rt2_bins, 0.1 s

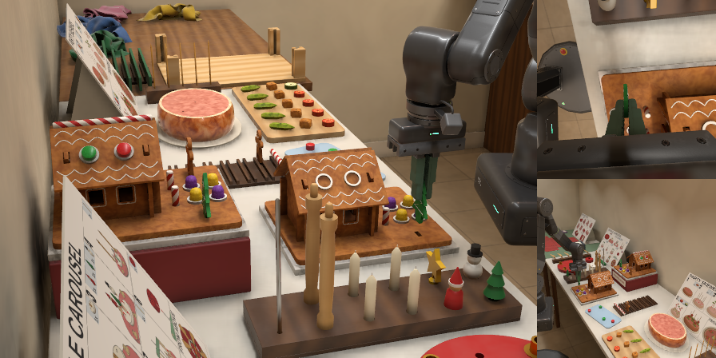R 348 221 101, 0 0 -100, 96 28 0, 6. Base. Camera 562 1266 580, 3 -91 -40, -100 -3 0

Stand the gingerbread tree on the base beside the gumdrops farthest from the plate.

0 128 128 126 128 128 128 239 128 128 128
